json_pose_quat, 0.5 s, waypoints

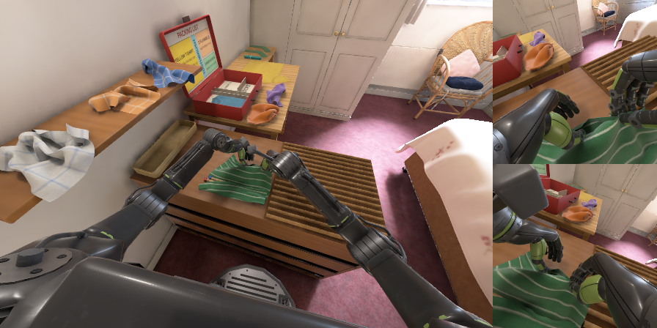R 520 40 780, 5 34 -94, 99 -11 1, 0, tips 15 46 122, 20 58 126, 4 55 125, -12 51 122, -27 53 109. L 574 107 747, -12 -36 -92, -97 22 4, 32, tips 15 -23 125, 21 -70 126, 4 -70 125, -13 -71 122, -28 -73 110. Base. Head 12 50. Camera 98 17 1309, 63 13 -77, 21 -98 0
{"right": {"position": [0.520, 0.040, 0.780], "rotation": [0.113, -0.731, -0.659, -0.134], "gripper": 0.000, "thumb": [0.015, 0.046, 0.122], "index": [0.020, 0.058, 0.126], "middle": [0.004, 0.055, 0.125], "ring": [-0.012, 0.051, 0.122], "little": [-0.027, 0.053, 0.109]}, "left": {"position": [0.574, 0.107, 0.747], "rotation": [0.164, 0.615, -0.764, 0.105], "gripper": 0.032, "thumb": [0.015, -0.023, 0.125], "index": [0.021, -0.070, 0.126], "middle": [0.004, -0.070, 0.125], "ring": [-0.013, -0.071, 0.122], "little": [-0.028, -0.073, 0.110]}, "base": [0.000, 0.000, 0.000], "head": [0.208, 0.872]}

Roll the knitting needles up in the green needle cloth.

{"right": {"position": [0.520, 0.039, 0.780], "rotation": [0.111, -0.731, -0.660, -0.133], "thumb": [0.018, 0.065, 0.112], "index": [0.020, 0.042, 0.119], "middle": [0.005, 0.050, 0.122], "ring": [-0.012, 0.052, 0.122], "little": [-0.027, 0.054, 0.109]}, "left": {"position": [0.573, 0.104, 0.735], "rotation": [0.169, 0.621, -0.760, 0.095], "gripper": 0.030, "thumb": [0.015, -0.024, 0.125], "middle": [0.004, -0.071, 0.125], "ring": [-0.013, -0.070, 0.122]}, "head": [0.206, 0.872]}
